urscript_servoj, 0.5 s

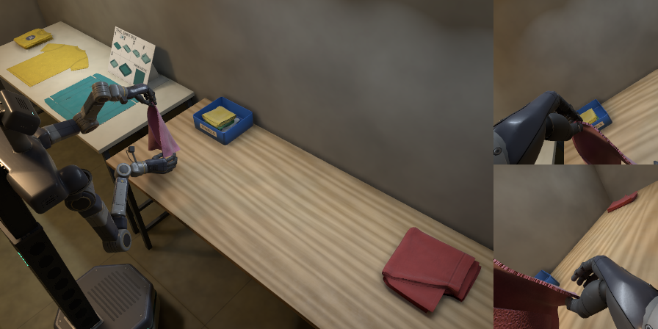R joints 26 12 -65 105 -53 -66 140, 554 -90 974, 88 37 -30, 38 -92 0, 31, tips 15 24 125, 21 70 126, 4 69 125, -13 70 121, -27 72 109. L joints 5 78 -41 92 22 -95 45, 589 -2 1208, 40 -16 -90, -91 6 -41, 0, tips 15 -42 125, 20 -54 127, 3 -53 127, -12 -47 122, -28 -49 109. Torso joints 575. Base. Camera -231 -1402 2305, 50 51 -69, 67 -74 -6
servoj([0.4528, 0.2087, -1.1275, 1.8374, -0.9216, -1.1526, 2.4396]) # right
rq_move(173) # right
set_thumb([0.015, 0.024, 0.125]) # right
set_index([0.021, 0.070, 0.126]) # right
set_middle([0.004, 0.069, 0.125]) # right
set_ring([-0.013, 0.070, 0.121]) # right
set_little([-0.027, 0.072, 0.109]) # right
servoj([0.0861, 1.3684, -0.7197, 1.6047, 0.3790, -1.6639, 0.7925]) # left
rq_move(255) # left
set_thumb([0.015, -0.042, 0.125]) # left
set_index([0.020, -0.054, 0.127]) # left
set_middle([0.003, -0.053, 0.127]) # left
set_ring([-0.012, -0.047, 0.122]) # left
set_little([-0.028, -0.049, 0.109]) # left
set_torso([0.575])
set_base([0.000, 0.000, 0.0000])

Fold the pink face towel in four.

servoj([0.4457, 0.2039, -1.1311, 1.8378, -0.9318, -1.1595, 2.4457]) # right
rq_move(207) # right
set_thumb([0.015, 0.031, 0.125]) # right
set_index([0.021, 0.062, 0.126]) # right
set_middle([0.004, 0.064, 0.125]) # right
set_ring([-0.013, 0.065, 0.121]) # right
set_little([-0.027, 0.067, 0.109]) # right
set_thumb([0.019, -0.075, 0.109]) # left
set_index([0.019, -0.033, 0.117]) # left
set_middle([0.005, -0.042, 0.121]) # left
